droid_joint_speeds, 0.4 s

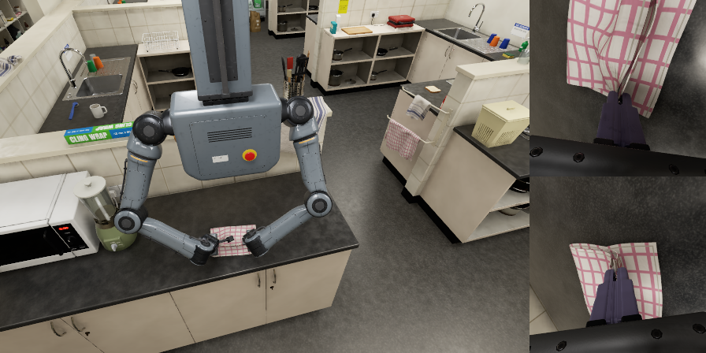R joints -35 14 -79 80 72 -20 -61, -21 -55 964, 52 -4 -85, -85 7 -53, 3. L joints -22 29 -97 87 73 -29 125, -4 127 960, 53 -4 -85, -85 7 -53, 3. Torso joints 773. Base. Camera -816 34 2139, 72 -14 -68, -19 -98 0

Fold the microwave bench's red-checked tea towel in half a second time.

[0.00, 0.00, -0.01, -0.03, 0.00, 0.02, 0.02, 1.00, -0.02, -0.02, 0.00, -0.04, 0.01, 0.02, 0.02, 0.95, 0.000, 0.000, 0.000, 0.000]
